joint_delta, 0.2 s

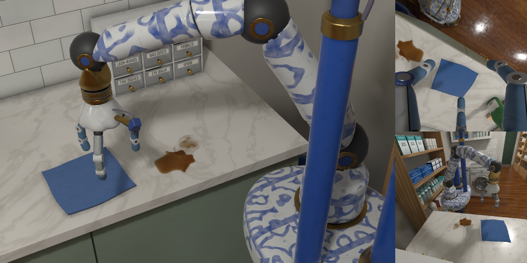R joints -63 25 -4 85 2 70 -32, 304 423 1064, -1 -1 -100, 0 100 -1, 108, tips 0 -63 147, 53 31 147, -53 31 147. Torso joints 542. Camera -604 642 1827, 71 -34 -61, -45 -89 -3

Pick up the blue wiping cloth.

R520565475448516483456501t500500500i501501500m499501500
